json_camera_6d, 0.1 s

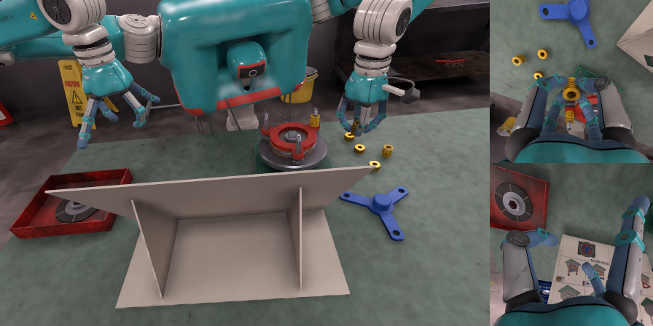R -243 -81 541, 9 76 65, 87 26 -41, 53, tips 0 -33 113, 92 0 112, 0 33 114, -96 0 108. L 249 -79 582, 9 76 65, -23 65 -73, 18, tips 0 16 123, 16 0 123, 0 -15 123, -16 0 123. Base. Camera 490, -9 -76 -64
{"right": {"position": [-0.243, -0.081, 0.541], "rotation": [0.479, -0.601, 0.640, 0.873, 0.255, -0.415], "gripper": 0.053, "thumb": [0.000, -0.033, 0.113], "index": [0.092, 0.000, 0.112], "middle": [0.000, 0.033, 0.114], "ring": [-0.096, 0.000, 0.108]}, "left": {"position": [0.249, -0.079, 0.582], "rotation": [0.970, 0.083, -0.230, -0.228, 0.647, -0.727], "gripper": 0.018, "thumb": [0.000, 0.016, 0.123], "index": [0.016, 0.000, 0.123], "middle": [0.000, -0.015, 0.123], "ring": [-0.016, 0.000, 0.123]}, "base": [0.000, 0.000, 0.000]}

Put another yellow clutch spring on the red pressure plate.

{"right": {"position": [-0.243, -0.081, 0.541], "rotation": [0.479, -0.601, 0.640, 0.874, 0.255, -0.414], "gripper": 0.053, "thumb": [0.000, -0.034, 0.113], "index": [0.095, 0.000, 0.109], "middle": [0.000, 0.034, 0.113], "ring": [-0.096, 0.000, 0.109]}, "left": {"position": [0.188, -0.092, 0.573], "rotation": [0.970, 0.084, -0.228, -0.227, 0.649, -0.726], "gripper": 0.003, "thumb": [0.000, 0.006, 0.118], "index": [0.000, 0.000, 0.115], "middle": [0.000, 0.000, 0.116], "ring": [-0.001, 0.000, 0.116]}, "base": [0.000, 0.000, 0.000]}
